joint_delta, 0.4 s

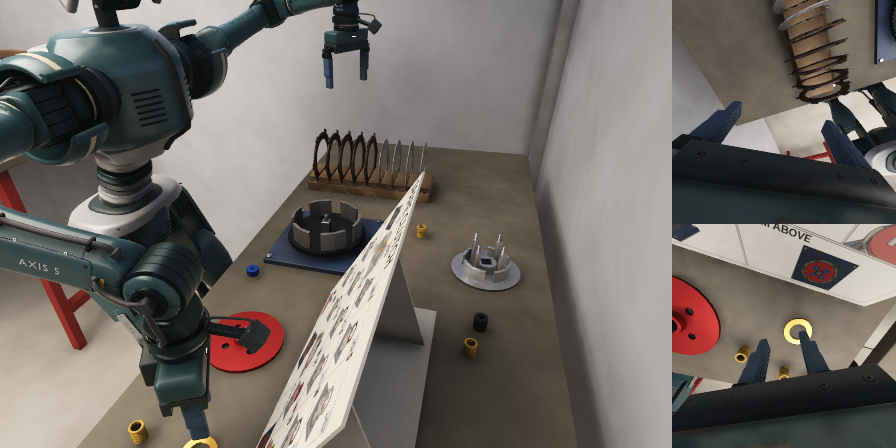R joints 103 72 -120 85 96 -74 -18, 446 -482 54, -2 -1 -100, 48 -88 0, 40. L joints 139 70 -123 104 108 -99 -2, 403 378 261, 0 0 -100, -54 -84 0, 110. Torso joints 416. Base. Camera 719 -756 531, -26 81 -52, 96 29 -3

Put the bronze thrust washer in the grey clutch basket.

R486505503470503508465526 B500500500
